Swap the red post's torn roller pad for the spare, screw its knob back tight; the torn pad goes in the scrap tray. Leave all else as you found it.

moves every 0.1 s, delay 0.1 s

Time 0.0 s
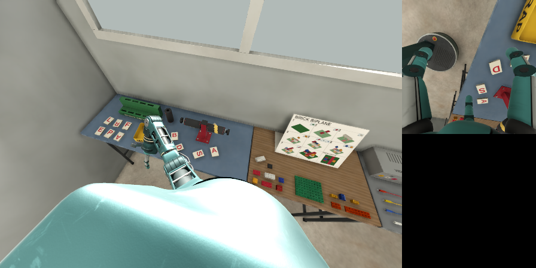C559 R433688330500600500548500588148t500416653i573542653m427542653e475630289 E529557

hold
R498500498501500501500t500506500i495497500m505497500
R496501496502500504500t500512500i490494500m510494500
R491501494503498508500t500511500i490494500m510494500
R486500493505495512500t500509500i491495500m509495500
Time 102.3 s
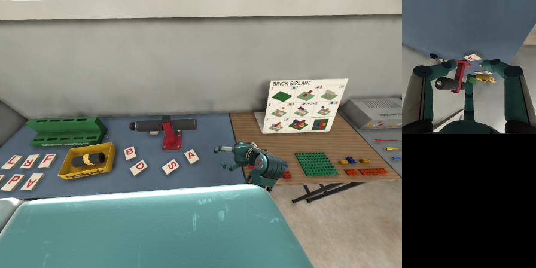C553 R521639324436569534440482422056t500464653i532518653m469518653e525647256 E586552

R499500500 B500499547
R500500500 B500499554
B500499561
B500499567
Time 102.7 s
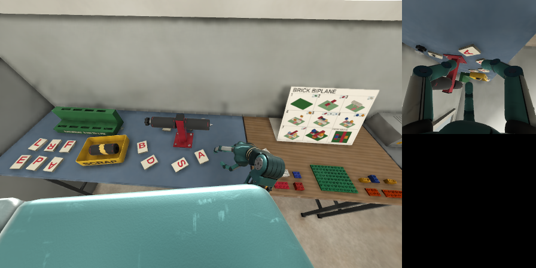C553 R521639324436569533440482422056t500464653i532518653m469518653e525647256 E586552

B500499572
B500499577
R500500500 B500499581
B500499584
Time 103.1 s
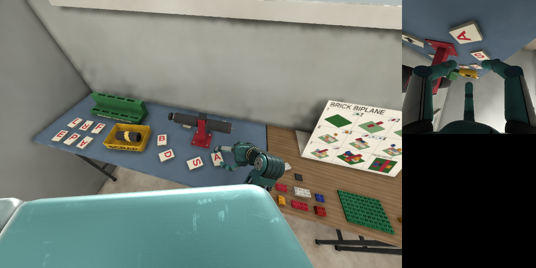C553 R521639324436569533440482422056t500464653i532518653m469518653e525647257 E586552

B500499585
B500499587
B501499587
B501499586
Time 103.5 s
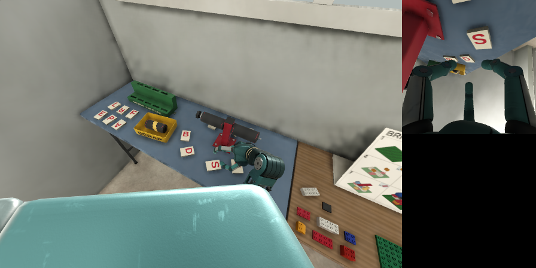C553 R521639324436569533440482422056t500464653i532518653m469518653e526647256 E586552

R500500500 B501499584
B500499581
B500499576
B500499571
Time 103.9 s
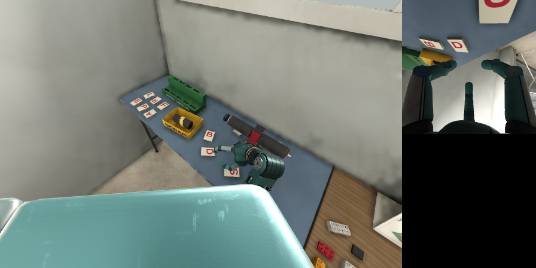C553 R521639324436569533440482422056t500464653i532518653m469518653e525647256 E586552

B501499566
B501499560
B501499553
R501500500 B501498546
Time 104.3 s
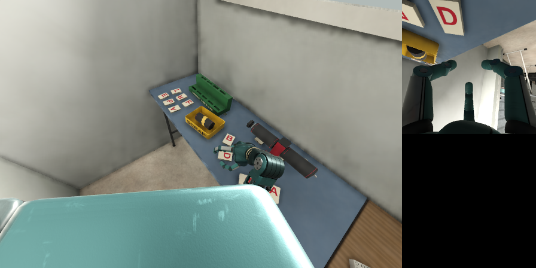C553 R521639324436569533440482422056t500464653i532518653m469518653e525647256 E586552

B501498538
B501498530
B500498520
R501500499 B500498511
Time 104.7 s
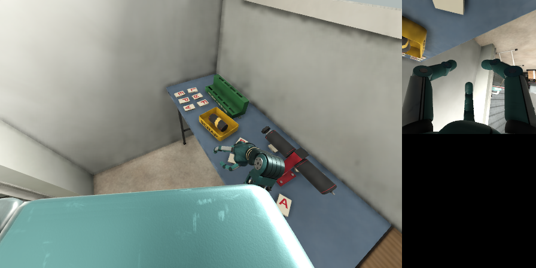C553 R521639324436569533440482422056t500464653i532518653m469518653e525647256 E586552

hold
hold
hold
R506499500500501500500 B500500500
